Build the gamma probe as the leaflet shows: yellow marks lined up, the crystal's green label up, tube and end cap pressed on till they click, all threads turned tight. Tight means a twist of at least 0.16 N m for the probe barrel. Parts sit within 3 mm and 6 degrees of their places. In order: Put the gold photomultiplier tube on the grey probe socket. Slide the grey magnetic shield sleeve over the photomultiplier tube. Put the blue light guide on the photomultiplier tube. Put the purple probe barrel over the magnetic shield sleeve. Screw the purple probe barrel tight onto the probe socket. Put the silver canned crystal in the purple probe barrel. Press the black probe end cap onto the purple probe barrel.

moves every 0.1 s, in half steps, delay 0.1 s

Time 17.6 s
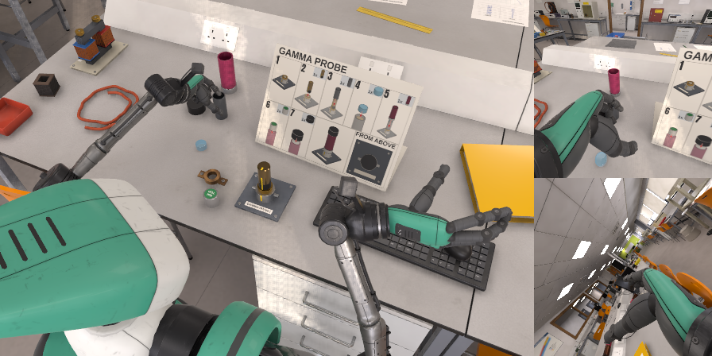C551 R574647357583483554553490416096t515488623i521606624m504606625r487607622l472604602e542726306 L455717495558581509514501401043t515493624i515413625m506456574r490460566l478461560e371708411

L448528595500480497500
L456530587498482499500
L467532575500484500500
L484532555503486500500
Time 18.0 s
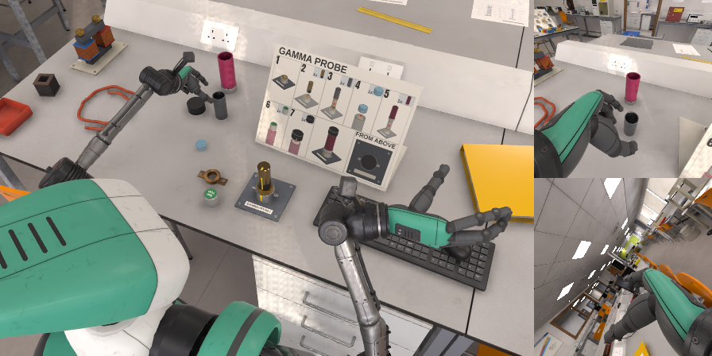C551 R574647357583483554553490416096t515488623i521606624m504606625r487607622l472604602e542726306 L446723513558580515526500403043t515493624i515413625m506456574r490460566l478461560e377704413

L501532536501490498500
L510522517
L508510506
hold
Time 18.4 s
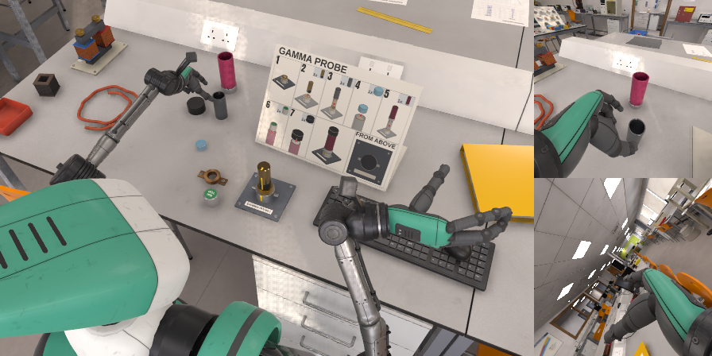C551 R574647357583483554553490416096t515488623i521606624m504606625r487607622l472604602e542726306 L446727518558580518530500404043t515493624i515413625m506456574r490460566l478461560e382704414

hold
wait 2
L504508501t500496500i500505500
L510518503
L518528506t500496500i500505500
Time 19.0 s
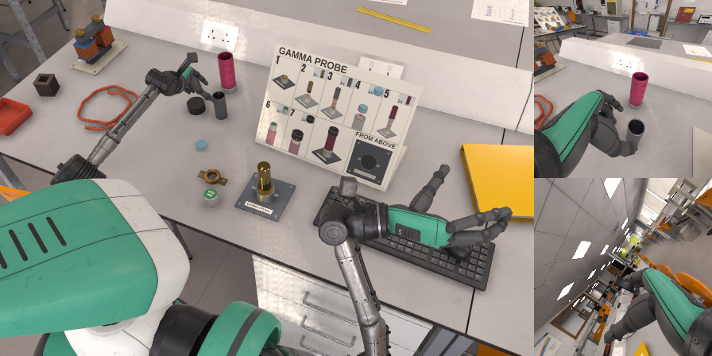C551 R574647357583483554553490416096t515488623i521606624m504606625r487607622l472604602e542726306 L447728518558580518530500405042t515492624i515415625m506456574r490460566l478461560e382704414

L521530508t500496500i500503500
L522528507i500504500
L519524504t500487499i501513499m500500498r500500498l501499498
L513518502t500499500i500502500m500500501r500501500l501500500
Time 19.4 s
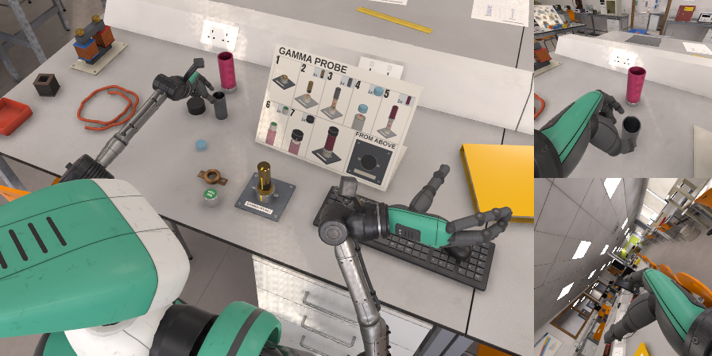C551 R574647357583483554553490416096t515488623i521606624m504606625r487607622l472604602e542726306 L450733520558580518530500404034t515487624i515420625m506456574r490460566l478461560e387704414

L510514503i500496500m500500501l500500501
Lr500500501l500500501
hold
hold
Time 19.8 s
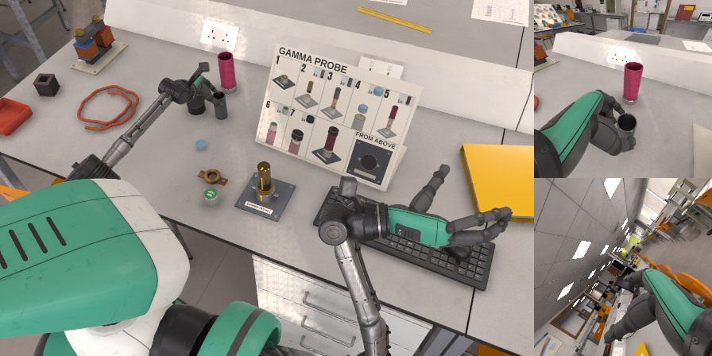C551 R574647357583483554553490416096t515488623i521606624m504606625r487607622l472604602e542726306 L453736520558580518530500405032t515486624i515421625m506456574r490460566l479461560e390704413

hold
Lt500496500i500503500
L500500500t500494500i500505500
Li500505500
L500500500t500496500i500505500
Lt500496500i500505500
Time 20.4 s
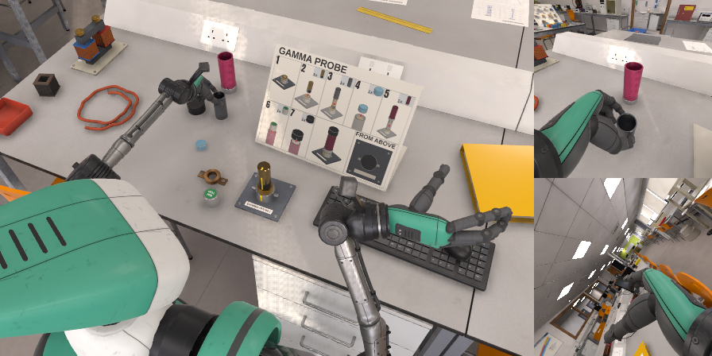C551 R574647357583483554553490416096t515488623i521606624m504606625r487607622l472604602e542726306 L453737520558580518530500405025t515481624i515425625m506456574r490460566l479461560e390704413

Lt500499500i500505500
Lt500498500i500502500
Lt501493499i501506499m500500498r500500498l500500499
Lt501489498i501509498m500500497r500500497l501500497
Lm500500497r500500497
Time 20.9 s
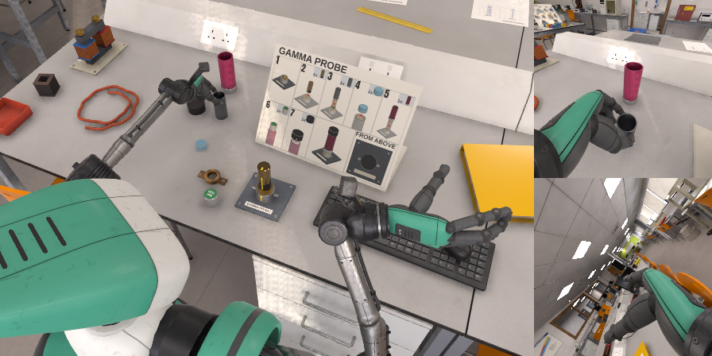C551 R574647357583483554553490416096t515488623i521606624m504606625r487607622l472604602e542726306 L453737520558580518530500405022t515479625i515428625m506456572r490460565l479461558e390704413

Lt501489498i501511498m500500497r500500497l501500497
Lt500489498m500500497r500500497
Lm500500497r500500497l500500498
Lm500500497r500500497l500500498
hold
Lt501489498m500500497r500499497l500499498
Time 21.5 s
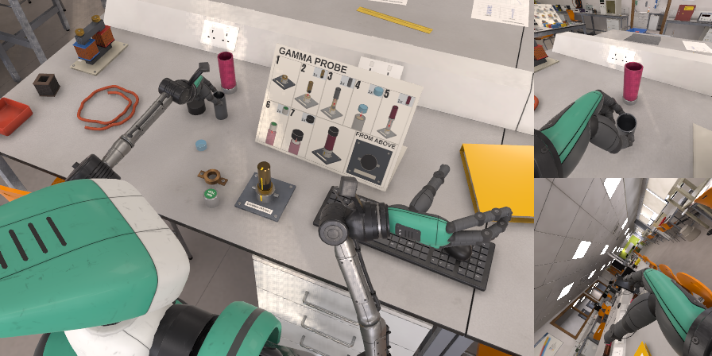C551 R574647357583483554553490416096t515488623i521606624m504606625r487607622l472604602e542726306 L453737520558580518530500405022t515479624i515429625m506456567r491460559l479461554e390704413

hold
Lm500500497l500499498
L503490492m500499498r499499499l500499499
L510474480500502500500
L519456457500506500500
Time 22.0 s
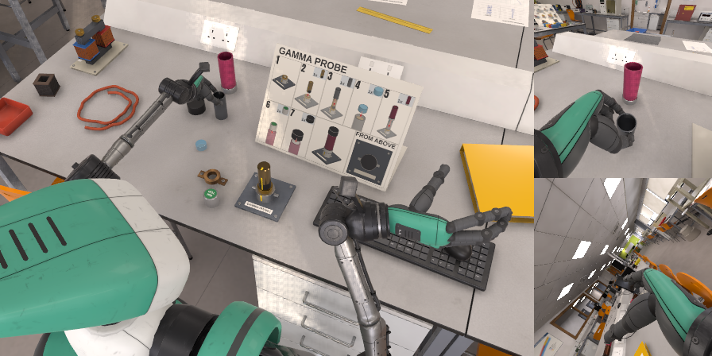C551 R574647357583483554553490416096t515488623i521606624m504606625r487607622l472604602e542726306 L453736519558580518530500405022t515479624i515429625m506455563r490459557l479459552e390704413

L530446432500508500500r500498499l500499499e451516496
L538444411500510500500e450516493
L545448401500512500500e460514493
L546448400500514500500
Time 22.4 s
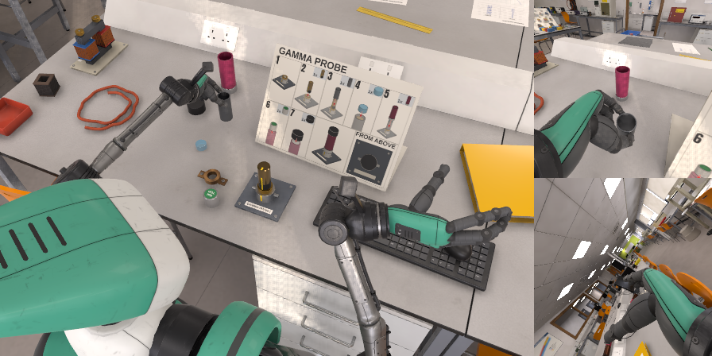C551 R574647357583483554553490416096t515488623i521606624m504606625r487607622l472604602e542726306 L459726505558580516525501403022t515479624i515429625m506455563r490457556l478458551e381707412

L548452401499514502500
L545450401497514500500
L546450403497514500500
L545450401498512499500
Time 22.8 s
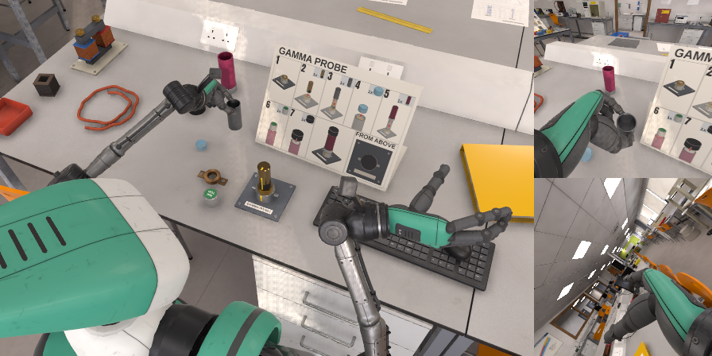C551 R574647357583483554553490416096t515488623i521606624m504606625r487607622l472604602e542726306 L468716486559580510516501401022t515479624i515429625m506455563r490457556l478458551e377709411

L548450401500512500500
L546450400500514500500e514490505
L548450401499514502500e520486507
L543452407497512500500e524486508
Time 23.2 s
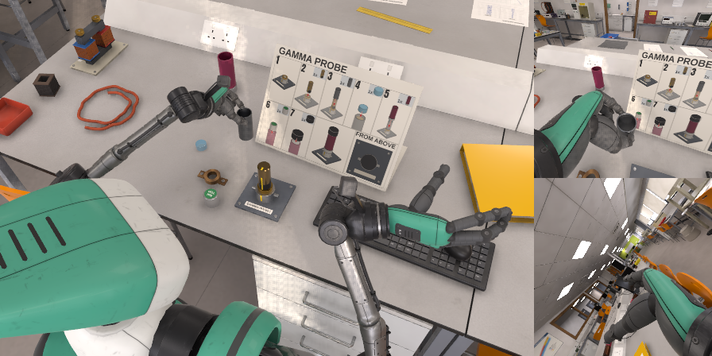C551 R574647357583483554553490416096t515488623i521606624m504606625r487607622l472604602e542726306 L477707466560580506508501400022t515479624i515429625m506455563r490457556l478458551e378709411

L539460420497510500500
L529468437500508500500
L521476454500506500500
L514482471
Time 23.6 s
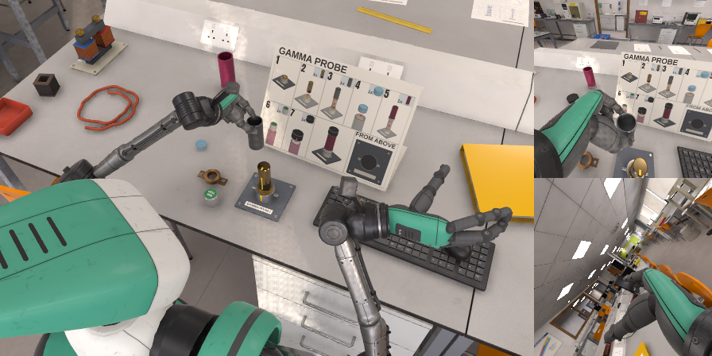C551 R574647357583483554553490416096t515488623i521606624m504606625r487607622l472604602e542726306 L484700451560580502503501400022t515479624i515429625m506455563r490457556l478458551e383707413

L506492485
L501498496499502502500
hold
hold
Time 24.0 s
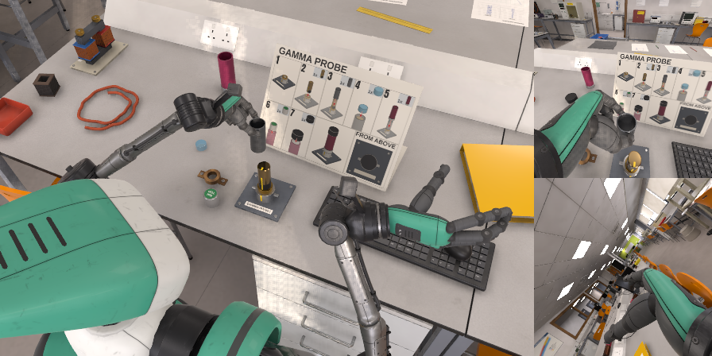C551 R574647357583483554553490416096t515488623i521606624m504606625r487607622l472604602e542726306 L485698448559580501501500400022t515479624i515429625m506455563r490457556l478458551e385707413

hold
L504500481
L510504463501500498500
L514508451
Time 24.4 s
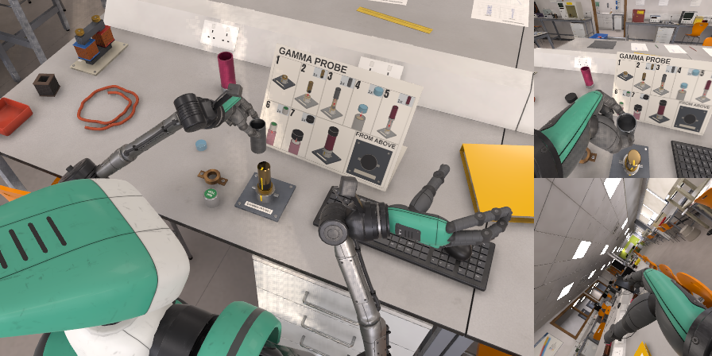C551 R574647357583483554553490416096t515488623i521606624m504606625r487607622l472604602e542726306 L486698445560580501501500400022t515479624i515429625m506455563r490457556l478458551e386707413

L511510454
L508510461
L506514472
L503516485
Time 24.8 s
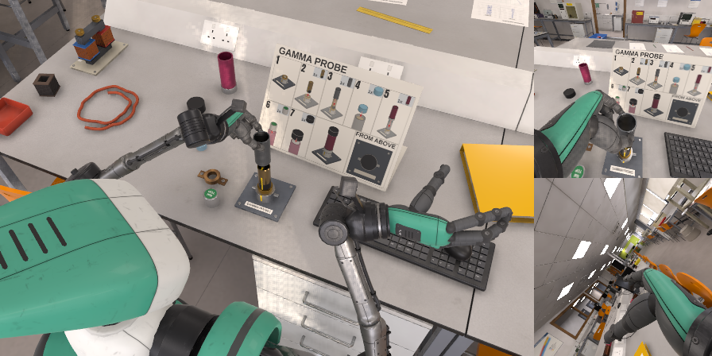C551 R574647357583483554553490416096t515488623i521606624m504606625r487607622l472604602e542726306 L488701437560580501501501400022t515479624i515429625m506455563r490457556l478458551e387709412

L501520496
L500520500
L500520500
L498512499
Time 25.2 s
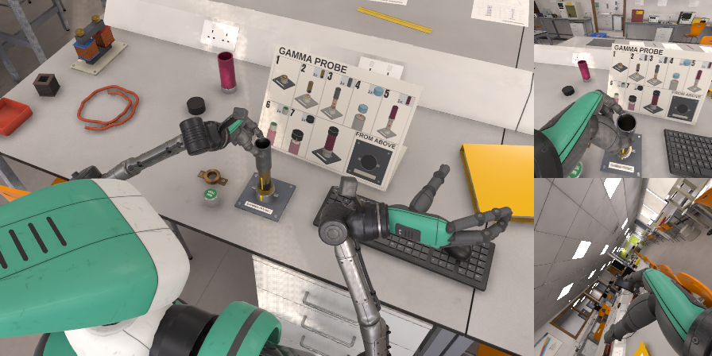C551 R574647357583483554553490416096t515488623i521606624m504606625r487607622l472604602e542726306 L488705437560580501501501400022t515479624i515429625m506455563r490457556l478458551e386712411

hold
hold
hold
hold
L500510500e493500500
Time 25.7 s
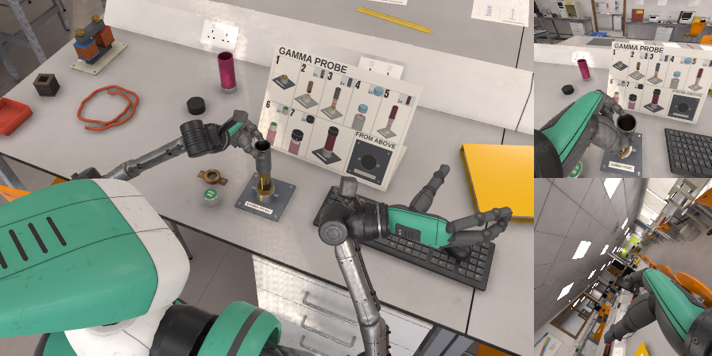C551 R574647357583483554553490416096t515488623i521606624m504606625r487607622l472604602e542726306 L488706436560580501501500400022t515479624i515429625m506455563r490457556l478458551e386712411

L500524500e490506497
L500538500e485514494
L500546500
L500552500
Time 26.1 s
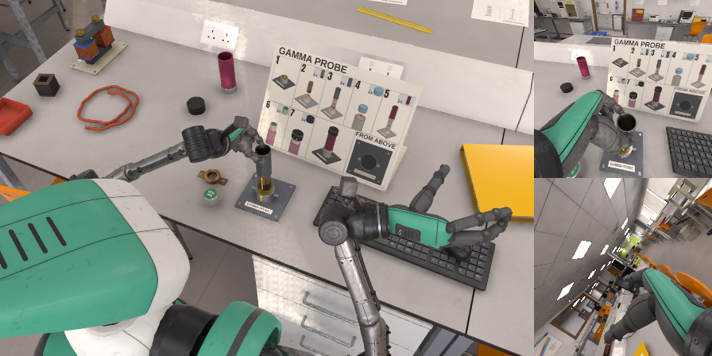C551 R574647357583483554553490416096t515488623i521606624m504606625r487607622l472604602e542726306 L488712437560580501501500400022t515479624i515429625m506455563r490457556l478458551e383714409

L500550500
L498544499
L498536499
L500526500
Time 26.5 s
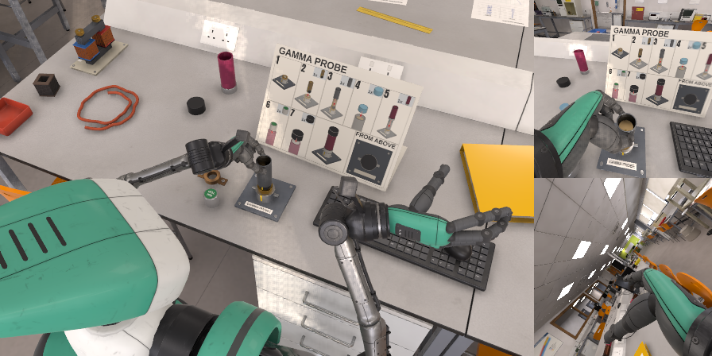C551 R574647357583483554553490416096t515488623i521606624m504606625r487607622l472604602e542726306 L488721437560580501501500400022t515479624i515429625m506455563r490457556l478458551e381718408

L500518500
L500508500
hold
hold
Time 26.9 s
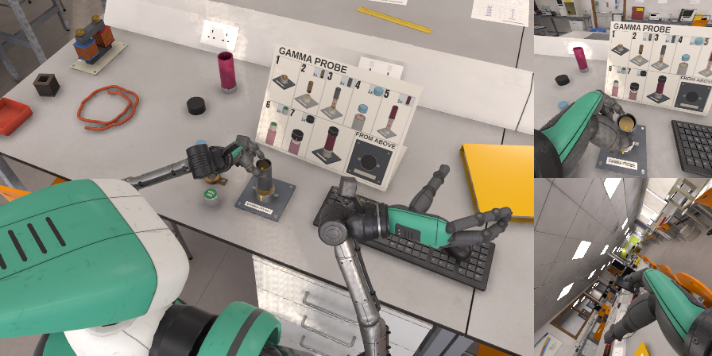C551 R574647357583483554553490416096t515488623i521606624m504606625r487607622l472604602e542726306 L488723437560580501501501400022t515479624i515429625m506455563r490457556l478458551e380719407

hold
L500500500500500500500
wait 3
L500498500
hold
hold
L500500500
Lt500493499i500507499
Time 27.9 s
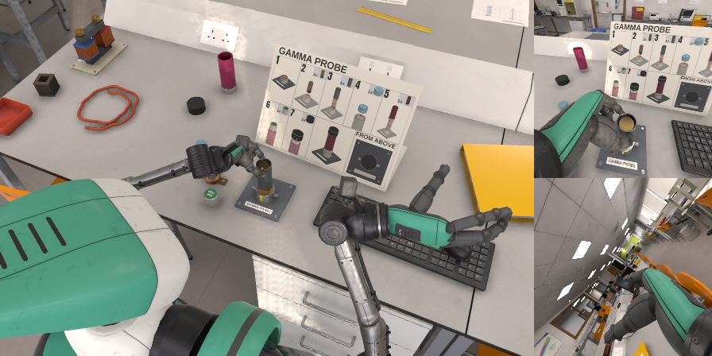C551 R574647357583483554553490416096t515488623i521606624m504606625r487607622l472604602e542726306 L488723437560580501501501400022t515479624i515429625m506455563r490457556l478458551e380719407

L500504500t500498500i500502500
L500506500500500497500t500501500i500499500
Lt500501500
L500502500500500497500t500502500i500498500
L500500500t500502500i500498500
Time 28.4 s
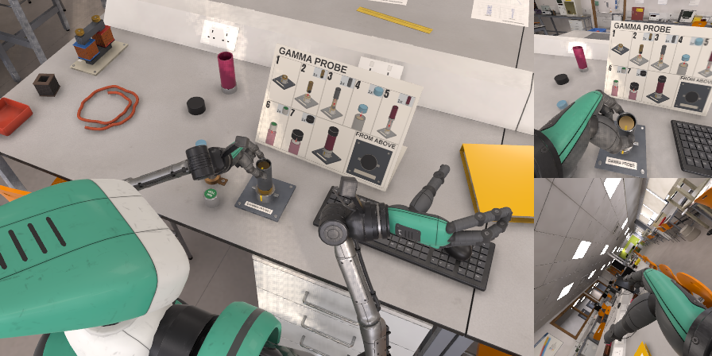C551 R574647357583483554553490416096t515488623i521606624m504606625r487607622l472604602e542726306 L488724437561579501501500400025t515481625i515427626m506455563r490457556l478458551e379720406

L500500500t500506500i500494500m500501502r500501502l500501501
Lt500508500i500491500m500501506r500502504l500502504
Lt500506500m500502507r500501503l501503504
Lm500500506r500501506l501501505
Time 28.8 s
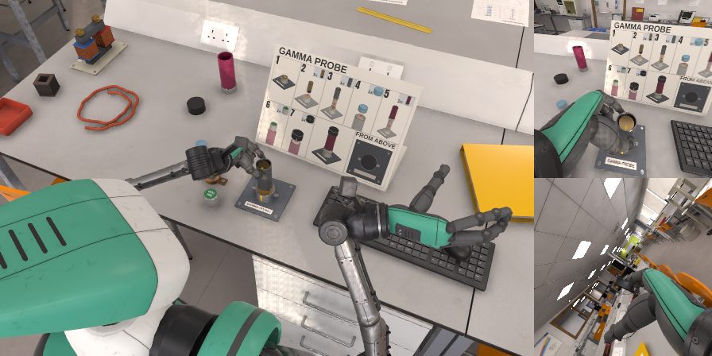C551 R574647357583483554553490416096t515488623i521606624m504606625r487607622l472604602e542726306 L488724437562579501501500400035t515488625i515419626m506456567r490459559l478460553e379720406

Lt500500499i500500499m500500505
L496484502t500501500i500499500r500501505l500500503
L492464504500498500500i500499500m500500502r500500502
L478442516500492500500r500500502l500500502
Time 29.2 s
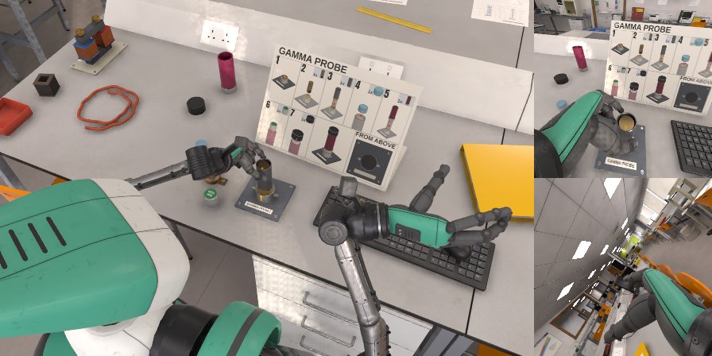C551 R574647357583483554553490416096t515488623i521606624m504606625r487607622l472604602e542726306 L488722437562579501501500400037t515489624i515417625m506457573r490460565l478461558e379719407

L460430530499488502500
L440436548499484502500
L427460556499482502500e460474510
L421494561499482502500
